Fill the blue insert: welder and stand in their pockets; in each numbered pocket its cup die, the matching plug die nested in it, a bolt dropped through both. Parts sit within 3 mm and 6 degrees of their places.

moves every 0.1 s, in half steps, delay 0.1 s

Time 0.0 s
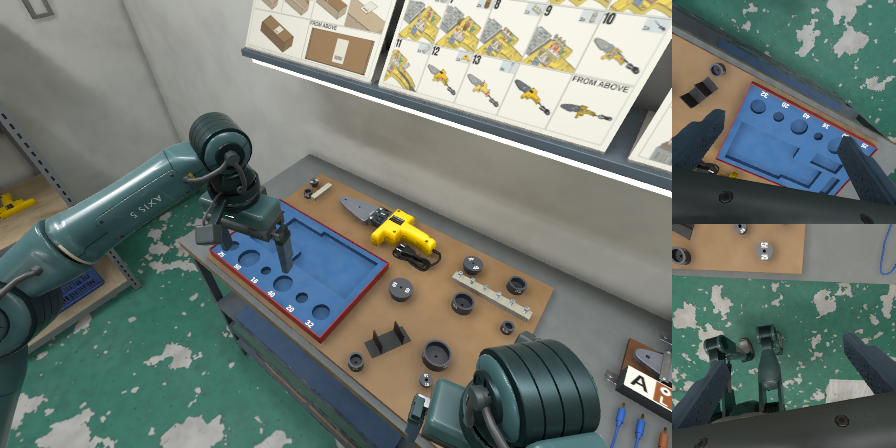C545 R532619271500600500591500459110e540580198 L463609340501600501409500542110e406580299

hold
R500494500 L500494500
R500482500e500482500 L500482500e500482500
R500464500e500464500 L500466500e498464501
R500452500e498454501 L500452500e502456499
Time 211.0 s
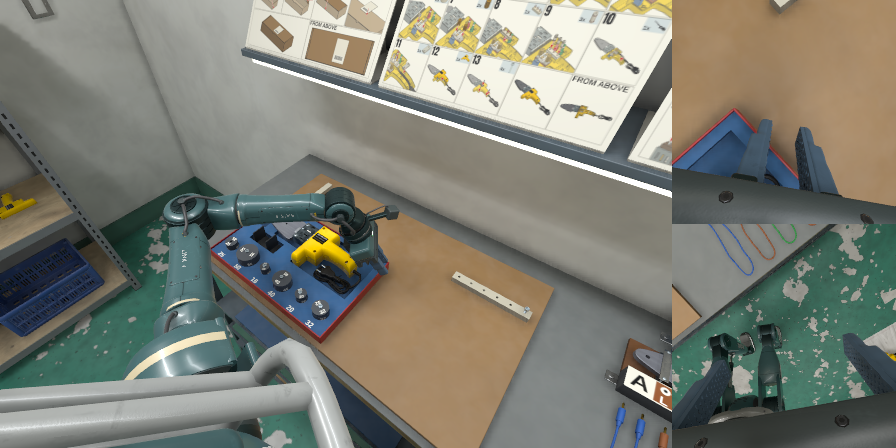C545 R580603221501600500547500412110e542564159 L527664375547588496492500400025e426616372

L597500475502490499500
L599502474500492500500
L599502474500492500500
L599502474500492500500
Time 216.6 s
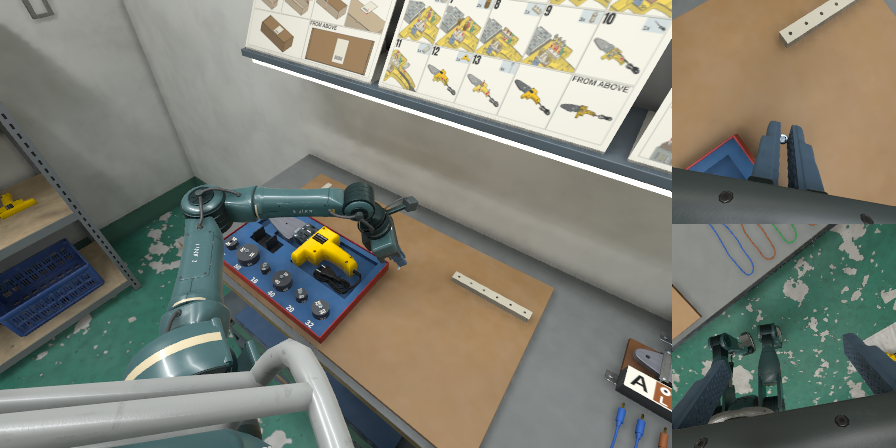C545 R580603221501600500547500412110e542564159 L532659377548588502503500400009e430613373

L399500530500506500500
L399500530500506500500
L399502530498506501500
L399502530499506503500e431536455
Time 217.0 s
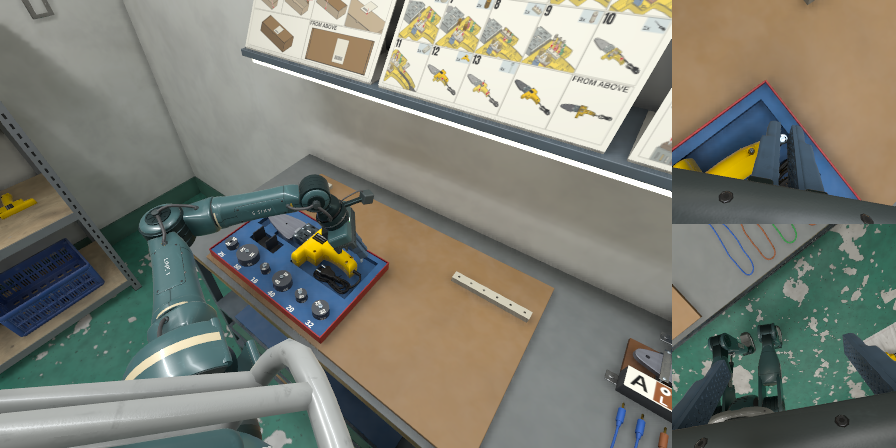C545 R580603221501600500547500412110e542564159 L509659384548587500499500400009e411620366

L398502531501504502500
L400500531500504500500
L398500531498506501500
L399500530500506500500e463526460
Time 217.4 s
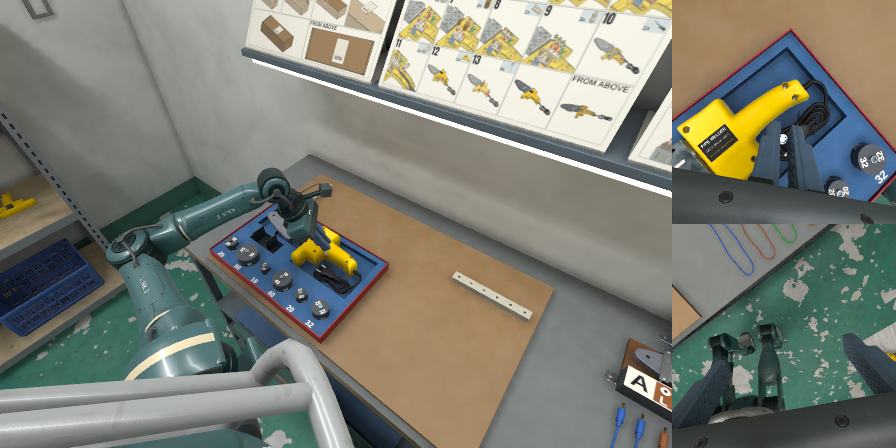C545 R580603221501600500547500412110e542564159 L487659390548588498496500400009e397627356

L399500530501506502500e466524460
L399500530501506502500e471516464
L399502530e476512468
L400502531498504501500e483512475
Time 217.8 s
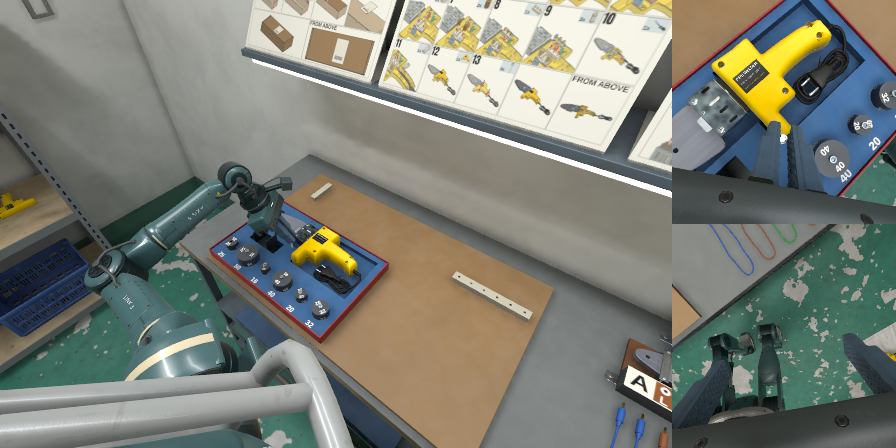C545 R580603221501600500547500412110e542564159 L467659396548588497491501400009e389632347

L400500531500506500500e488508482
L399500530501506502500e490504485
L399500530501506502500
L399502530500506500500e492480496
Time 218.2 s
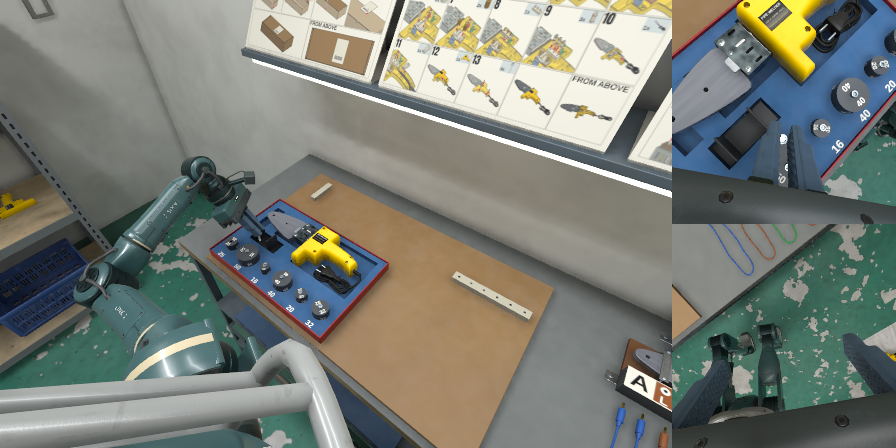C545 R580603221501600500547500412110e542564159 L442659404548588494487501401009e386634342

L405512528e492470498
L419520526499504503500e499482503
L449528518
L477532509501502502500
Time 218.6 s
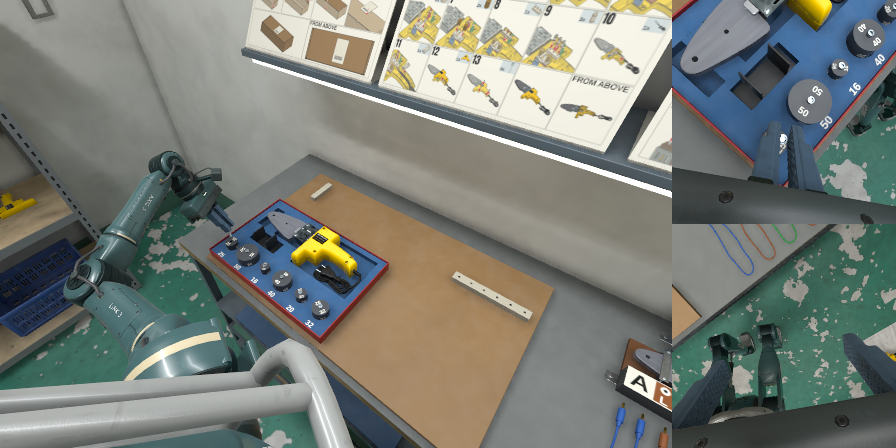C545 R580603221501600500547500412110e542564159 L422662410548588492483500401009e385630342

L492520503
hold
hold
hold
hold
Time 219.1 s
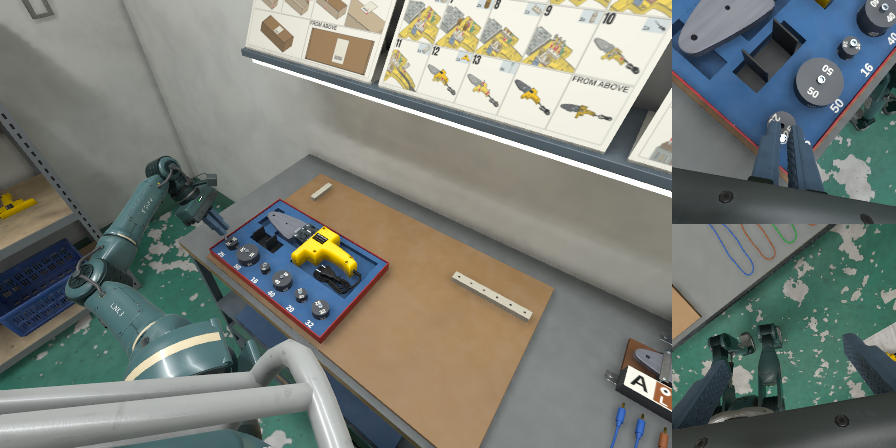C545 R580603221501600500547500412110e542564159 L419666411547588492483501402009e385630342

L503502501
L507502500
L511500498
L512500497
L512502499
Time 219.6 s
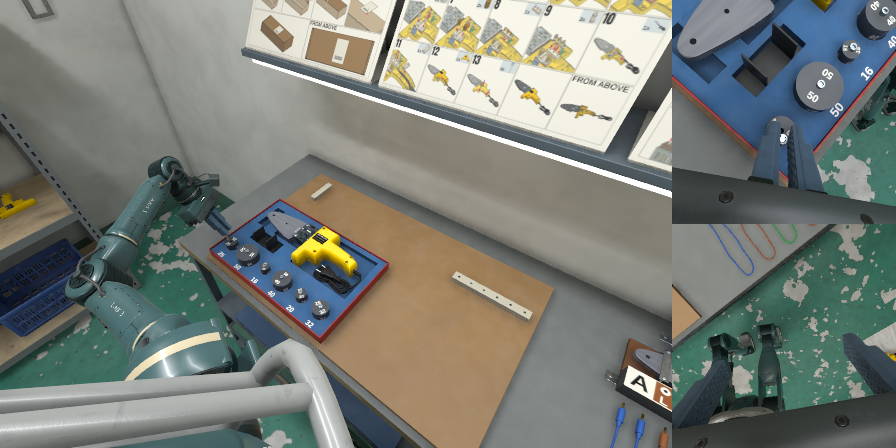C545 R580603221501600500547500412110e542564159 L420666411547588492483501402009e385630342

L509504499
L504508499
L500510500
L498510501
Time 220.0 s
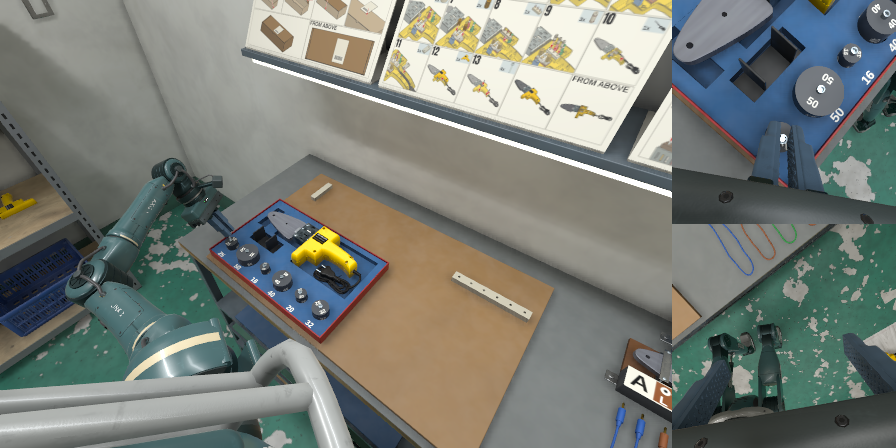C545 R580603221501600500547500412110e542564159 L422668410547588492482501402009e385630341

L500510500
L500510500
L500510500
L500510500
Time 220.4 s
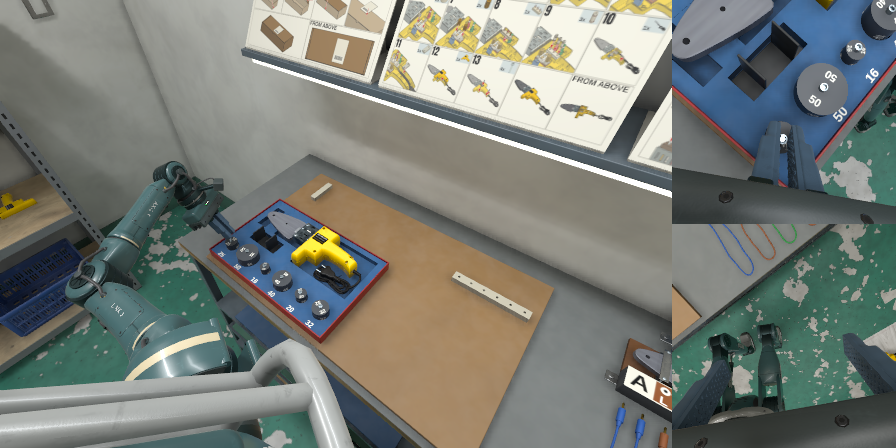C545 R580603221501600500547500412110e542564159 L422670410547588492483501402009e385631341

L500510500
L500510500
L500510500
L500510500
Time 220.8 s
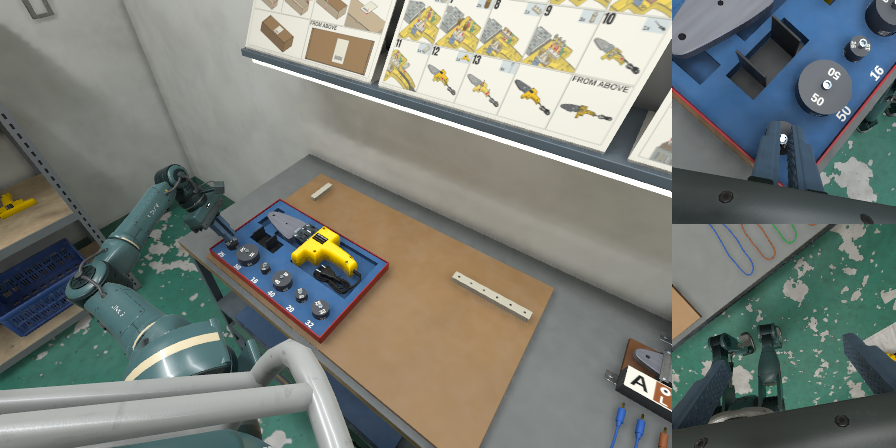C545 R580603221501600500547500412110e542564159 L422672410547588492483501402009e384631341

L500510500
L500510500
L500508500
hold
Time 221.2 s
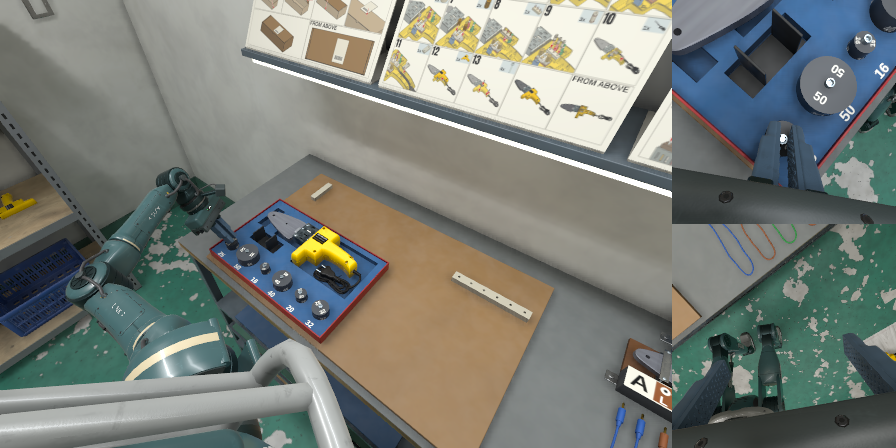C545 R580603221501600500547500412110e542564159 L422674410547588492483501402009e384632341

hold
hold
L500500500500500500521
hold
hold
